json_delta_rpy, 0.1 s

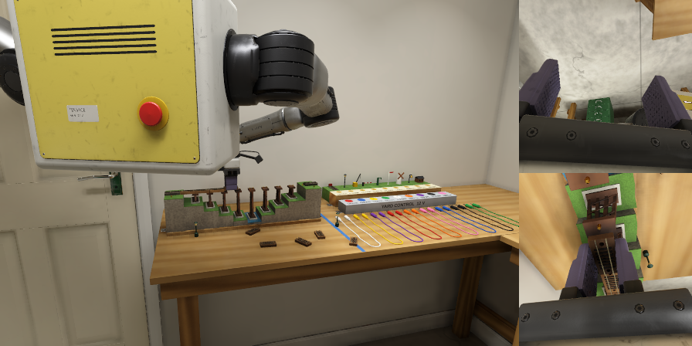R 514 -15 147, 0 0 -100, -92 -38 0, 23. L 302 410 602, 0 0 -100, 0 -100 0, 94. Base. Camera -502 -285 444, 96 16 -24, 16 -99 0

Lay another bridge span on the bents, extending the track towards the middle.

{"right": {"position": {"x": -0.2, "y": -0.1, "z": -2.1}, "grip": 0.00}}
